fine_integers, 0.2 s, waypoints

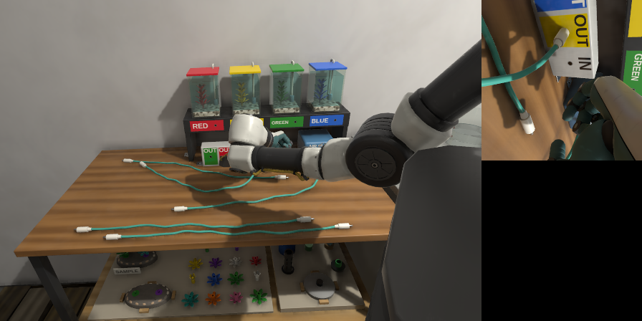R 429 -447 43, -59 -34 -73, 53 -85 -3, 14, tips 17 27 106, 17 67 108, 6 43 74, -10 40 66, -22 39 59. Base. Camera 159 251 466, 46 -75 -48, -86 -51 -4
42858,-44684,4251,26613,7704,-10568,1367,1737,2665,10638,1719,6722,10776,628,4342,7405,-1002,4008,6610,-2155,3882,5925,0,0,0

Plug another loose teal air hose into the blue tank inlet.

43497,-43938,2870,27295,6078,-10569,1385,1709,2674,10668,1717,6727,10771,624,4339,7377,-994,4042,6601,-2106,3898,5909,3,-11,-1
